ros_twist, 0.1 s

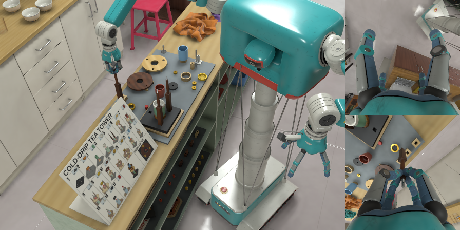R 466 -511 1069, 0 0 -100, 29 -96 0, 5, tips 0 -7 121, 9 0 123, 0 11 122, -10 0 123. L 405 398 1213, 0 0 -100, 0 -100 0, 126, tips 0 73 123, 73 0 123, 0 -73 123, -73 0 123. Base. Camera 1105 620 2118, -44 -52 -73, -73 69 -5

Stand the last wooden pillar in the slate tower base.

right_twist: {linear: {x: -0.101, y: 0.200, z: -0.001}, angular: {x: 0.00, y: 0.00, z: 0.00}}
right_gripper: {position: 0.000}
right_thumb: {thumb_x: 0.000, thumb_y: 0.000, thumb_z: 0.000}
right_index: {index_x: 0.000, index_y: 0.000, index_z: 0.000}
right_middle: {middle_x: 0.000, middle_y: 0.000, middle_z: 0.000}
right_ring: {ring_x: 0.000, ring_y: 0.000, ring_z: 0.000}
left_twist: {linear: {x: 0.000, y: 0.000, z: 0.000}, angular: {x: 0.00, y: 0.00, z: 0.00}}
left_gripper: {position: 0.126}
left_thumb: {thumb_x: 0.000, thumb_y: 0.000, thumb_z: 0.000}
left_index: {index_x: 0.000, index_y: 0.000, index_z: 0.000}
left_middle: {middle_x: 0.000, middle_y: 0.000, middle_z: 0.000}
left_ring: {ring_x: 0.000, ring_y: 0.000, ring_z: 0.000}
cmd_vel: {linear: {x: 0.000, y: 0.000}, angular: {z: 0.00}}
